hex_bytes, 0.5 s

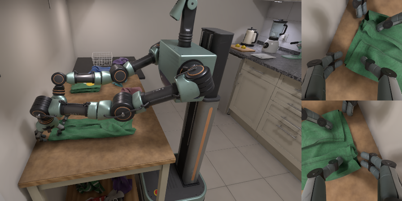R -477 611 781, -5 93 -37, -99 -1 11, 43, tips 0 -30 146, 12 30 146, -12 29 147. L -458 611 666, -21 92 32, 85 1 53, 43, tips 0 30 145, 12 -30 146, -12 -30 146. Base. Camera 632, 3 50 87, 100 -5 0

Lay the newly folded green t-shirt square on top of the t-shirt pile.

800800800800800800C3F8008418048007C37FF80081C800800800800800800800DD48007B180080083D80080081B7F8800800800
